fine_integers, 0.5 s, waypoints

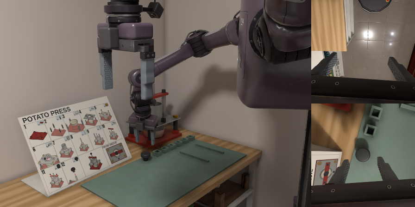R 467 -398 105, -1 -24 -97, -97 23 -4, 60. L 378 278 482, 0 0 -100, -78 62 0, 110. Base. Camera 232 876 615, 14 -96 -26, -99 -14 -1
46687,-39807,10457,18380,-23321,2712,6008,37770,27835,48200,-13643,28286,-7,11000,0,0,0

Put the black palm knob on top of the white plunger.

46904,-40238,5775,20062,-21640,2541,6008,37725,27819,48211,-13643,28285,-16,11000,13,12,2
